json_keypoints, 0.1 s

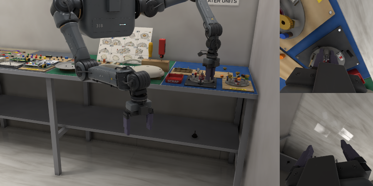R 587 -120 -2, 0 0 -100, 0 -100 0, 94. L 268 569 42, 0 0 -100, -1 -100 0, 22. Base. Camera 1499 -656 531, -81 48 -34, 50 86 2
{"right": {"points": [586.6, -119.6, 117.5, 586.6, -62.6, -2.5, 586.6, -176.6, -2.5]}, "left": {"points": [267.9, 568.7, 161.9, 267.5, 547.3, 42.0, 267.7, 589.8, 41.9]}, "base": [0.0, 0.0, 0.000]}

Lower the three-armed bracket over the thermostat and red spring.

{"right": {"points": [586.4, -119.5, 117.3, 586.4, -62.5, -2.7, 586.4, -176.5, -2.7]}, "left": {"points": [267.8, 568.7, 165.9, 267.5, 543.8, 46.0, 267.7, 593.3, 45.9]}, "base": [-0.1, -0.1, 0.000]}
